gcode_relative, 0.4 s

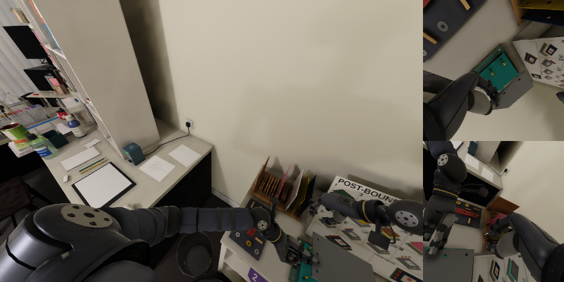R 501 -193 208, -1 2 -100, 48 88 1, 17, tips 15 31 125, 23 63 126, 6 62 125, -10 41 66, -21 40 59. L 384 -205 129, -11 -99 5, -9 6 99, 0, tips 15 -38 124, 23 -54 125, 7 -52 125, -10 -43 56, -22 -42 51. Base. Camera 125 41 740, 67 37 -64, 48 -88 0

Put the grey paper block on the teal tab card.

T1 G91 G1 X-0.4 Y0.6 Z-6.3 A-0.8 B-0.4 C1.3 S16.8
T2 G91 G1 X-2.3 Y-4.8 Z-46.1 A-4.0 B4.8 C-3.4 S0.0
T2 M100 (thumb) -1.3 0.0 0.7
T2 M100 (middle) 0.2 -1.1 0.8
